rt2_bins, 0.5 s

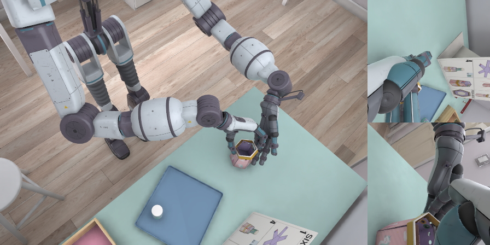R 721 122 906, 50 -9 -86, 43 89 16, 70, tips 22 11 153, 30 102 154, 6 102 155. L 737 121 975, 7 -98 18, -44 13 89, 35, tips 72 -128 92, 38 -177 120, 7 -188 127. Base. Camera 853 -400 1932, -31 35 -88, 68 73 6

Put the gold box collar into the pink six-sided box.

0 133 126 127 117 160 121 137 128 128 128 128 128 128 128 128 128 129 129 121 128 128 128 181 128 128 128 128 128 128 127 127 127 128 128 128
